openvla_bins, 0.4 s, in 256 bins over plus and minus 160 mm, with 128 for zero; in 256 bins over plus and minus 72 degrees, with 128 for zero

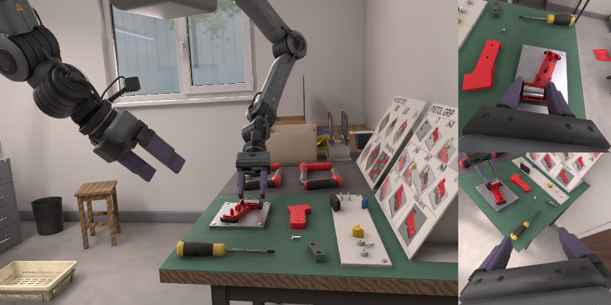R -123 28 710, 68 61 41, 63 -19 -76, 94. L 62 110 1071, -10 82 -56, -98 3 22, 50. Base. Camera 350, -6 -98 -17

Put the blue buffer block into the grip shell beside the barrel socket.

128 128 128 128 128 128 255 159 94 116 130 113 125 134 128 128 128
